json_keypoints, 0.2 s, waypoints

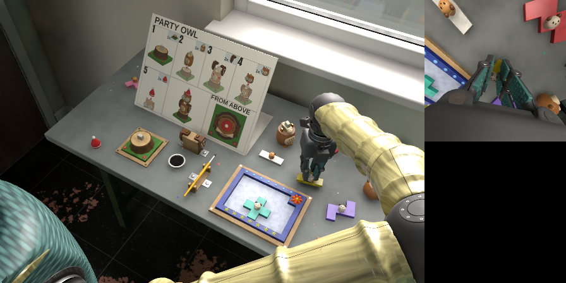R 733 -368 818, 0 0 -100, 55 -83 0, 16. Base. Camera 33 -471 1709, 56 33 -76, 51 -86 0
{"arm": {"points": [733.9, -367.9, 937.7, 723.5, -353.5, 817.7, 743.3, -383.4, 817.7]}, "base": [0.0, 0.0, 0.000]}

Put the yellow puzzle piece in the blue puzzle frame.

{"arm": {"points": [727.0, -362.1, 966.1, 721.1, -354.5, 846.1, 732.2, -371.2, 846.2]}}
